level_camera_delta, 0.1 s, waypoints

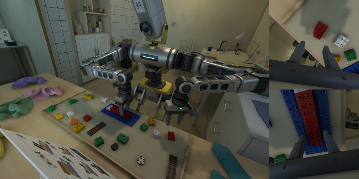R -34 444 543, 0 100 0, 51 0 86, 45. L 210 423 441, 0 100 0, -99 0 -10, 45. Base. Camera 493, 2 49 87, 100 -5 0

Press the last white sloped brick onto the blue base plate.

R480490500500487501500 L500500500500499500500 B500500500
